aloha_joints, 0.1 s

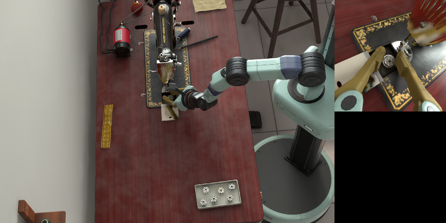R joints 49 86 75 51 -38 158, 280 -415 16, 6 -79 -62, -99 -10 4, 21. Torso joints 746. Camera 976 425 1773, -31 -39 -86, -69 72 -7
[0.855, 1.493, 1.305, 0.887, -0.656, 2.755, 0.21, 0.746]

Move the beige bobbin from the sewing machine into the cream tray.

[0.856, 1.517, 1.278, 0.889, -0.653, 2.752, 0.21, 0.746]
